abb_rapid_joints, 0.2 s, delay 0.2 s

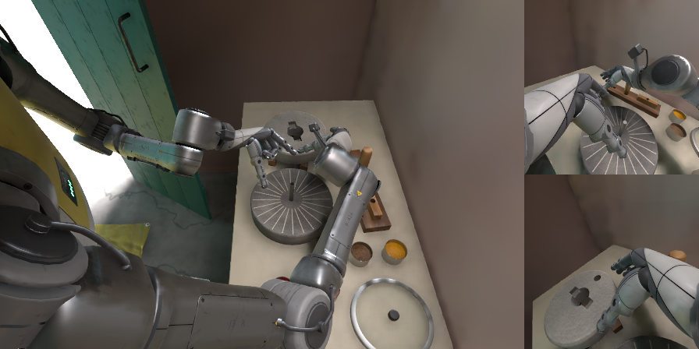R joints 31 19 -28 70 -126 36 -142, 695 23 851, 2 77 -64, 100 -7 -5, 104, tips 9 -10 133, 25 112 135, 7 113 135, -11 113 131. L joints 15 21 -57 120 -14 -70 104, 519 -22 904, 23 -63 -74, -94 -33 -1, 74, tips 9 10 133, 16 -112 134, 7 -47 80, -11 -43 71. Torso joints 789. Base. Camera 209 -418 1504, 34 52 -78, 81 -58 -4
T_ROB_R: MoveAbsJ [31.3,18.7,-28.3,70.2,-125.9,35.7,-142.3], vmax, fine, tool0;
T_ROB_R: g_MoveTo 103.7;
T_ROB_R: Set_thumb [8.8,-10.0,133.1];
T_ROB_R: Set_index [24.9,112.3,134.9];
T_ROB_R: Set_middle [6.5,112.7,135.3];
T_ROB_R: Set_ring [-11.4,113.1,131.3];
T_ROB_L: MoveAbsJ [15.2,21.2,-56.7,120.4,-14.2,-70.3,103.6], vmax, fine, tool0;
T_ROB_L: g_MoveTo 73.7;
T_ROB_L: Set_thumb [8.7,10.3,133.0];
T_ROB_L: Set_index [16.2,-112.3,134.2];
T_ROB_L: Set_middle [6.5,-47.0,80.2];
T_ROB_L: Set_ring [-11.0,-43.2,70.9];
Set_torso [789.3];
Set_base [0.0,0.0,0.0];

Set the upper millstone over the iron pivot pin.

T_ROB_R: Set_thumb [8.8,-9.9,133.1];
T_ROB_R: Set_index [24.9,112.2,134.9];
T_ROB_R: Set_ring [-11.4,113.0,131.4];
T_ROB_L: MoveAbsJ [20.6,28.4,-53.0,126.5,-5.1,-73.4,106.1], vmax, fine, tool0;
T_ROB_L: g_MoveTo 73.4;
T_ROB_L: Set_thumb [8.3,10.2,133.1];
T_ROB_L: Set_index [16.3,-111.8,134.8];
T_ROB_L: Set_middle [6.2,-47.0,79.7];
T_ROB_L: Set_ring [-11.0,-43.1,70.9];
Set_base [0.1,0.0,0.0];
